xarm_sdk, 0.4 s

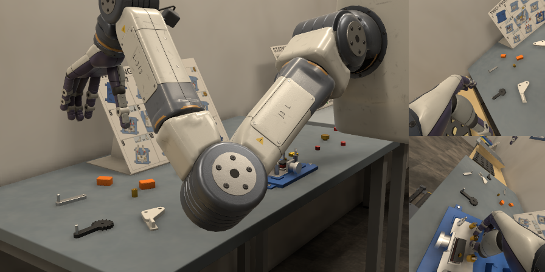R 409 -50 834, 0 0 -100, 14 99 0, 3, tips 15 33 125, 16 59 125, 6 44 70, -10 41 62, -22 39 56. L 355 482 1045, 0 0 -100, -100 0 0, 96, tips 15 12 123, 21 -106 124, 4 -106 125, -13 -107 122, -28 -104 102. Base. Camera -412 1016 1233, 68 -69 -24, -72 -70 -2
right.set_servo_cartesian([408.7, -49.9, 834.4, -179.8, -0.2, 171.8])
right.set_gripper_position(26)
right.move_thumb(15.3, 33.4, 124.5)
right.move_index(15.8, 58.9, 125.3)
right.move_middle(6.2, 43.9, 70.0)
right.move_ring(-10.3, 40.9, 61.8)
right.move_little(-21.6, 39.3, 56.3)
left.set_servo_cartesian([355.1, 482.3, 1045.0, 180.0, 0.0, -90.0])
left.set_gripper_position(850)
left.move_thumb(15.1, 12.0, 123.1)
left.move_index(21.1, -105.7, 124.2)
left.move_middle(4.0, -106.2, 125.3)
left.move_ring(-12.6, -106.9, 121.5)
left.move_little(-28.1, -104.4, 102.2)
base.move(0.0, 0.0, 0.0)

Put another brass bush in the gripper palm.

right.set_servo_cartesian([408.7, -49.9, 831.7, -179.8, -0.1, 171.8])
right.set_gripper_position(1)
right.move_thumb(15.9, 37.1, 123.6)
right.move_index(16.5, 55.7, 125.1)
right.move_middle(6.1, 43.8, 69.7)
right.move_ring(-10.5, 41.1, 61.6)
right.move_little(-21.3, 39.2, 56.2)
